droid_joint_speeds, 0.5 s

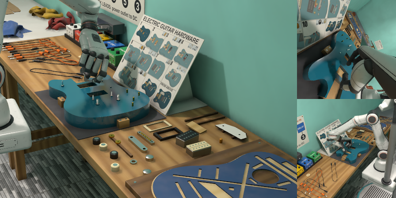R joints -24 13 110 -65 107 75, 450 51 865, -35 -7 -93, 14 -99 2, 20, tips 24 38 154, 24 95 157, 9 62 94, -14 59 82, -31 58 75. Torso joints 381. Base. Camera -66 -1515 1520, 40 82 -41, 90 -43 2

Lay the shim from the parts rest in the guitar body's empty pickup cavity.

[0.41, -0.49, 0.46, -0.11, -1.06, -0.23, 0.85, 0.000, 0.001, 0.002, -0.002, 0.000, 0.000, 0.000, 0.001, 0.014, 0.000, -0.004, 0.018, 0.002, -0.008, 0.010, 0.000, 0.000, 0.000, 0.000]
